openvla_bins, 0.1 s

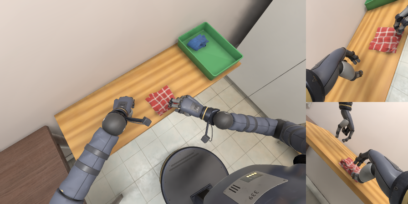R 101 27 737, -51 1 86, -71 -58 -41, 29, tips 15 25 124, 24 69 125, 6 69 125, -10 40 66, -22 39 59. L -102 40 703, 1 34 94, -3 94 -34, 29, tips 15 -25 125, 23 -68 125, 6 -69 125, -10 -40 66, -21 -39 59. Base. Camera 751, -1 -34 -94

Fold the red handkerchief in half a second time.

127 117 129 119 142 126 78 128 128 128 128 128 128 128 128 128 128 128 128 128 128 128 134 123 132 125 133 144 76 128 128 128 128 128 128 128 128 128 128 128 128 128 128 128 128 128 128
